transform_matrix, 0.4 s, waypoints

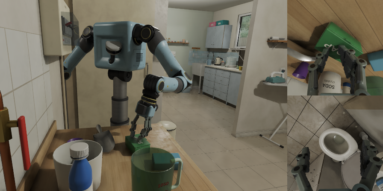R 486 -406 60, 0 0 -100, 0 100 0, 104. L 458 441 50, 28 -14 -95, 2 99 -14, 29. Camera 1059 819 407, -84 -49 -25, -51 86 4
right matrix: -1.000 0.000 0.000 0.486 0.000 1.000 0.001 -0.406 0.000 0.001 -1.000 0.060; gripper: 0.104
left matrix: -0.960 0.016 0.280 0.458 -0.025 0.989 -0.143 0.441 -0.279 -0.145 -0.949 0.050; gripper: 0.029

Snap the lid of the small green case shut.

right matrix: -1.000 0.000 0.000 0.486 0.000 1.000 0.000 -0.406 0.000 0.000 -1.000 0.060
left matrix: -0.961 0.014 0.276 0.456 -0.028 0.988 -0.149 0.440 -0.275 -0.151 -0.949 0.059; gripper: 0.026
